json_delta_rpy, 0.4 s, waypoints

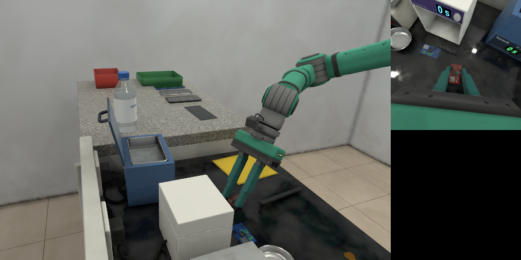R 156 622 16, -13 46 -88, 96 27 0, 35. Camera -357 949 462, 85 -35 -40, -37 -93 4

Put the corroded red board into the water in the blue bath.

{"arm": {"position": {"x": 0.0, "y": 0.0, "z": 40.0}, "rotation": {"roll": 0.1, "pitch": -0.2, "yaw": 0.1}, "grip": 0.23}}
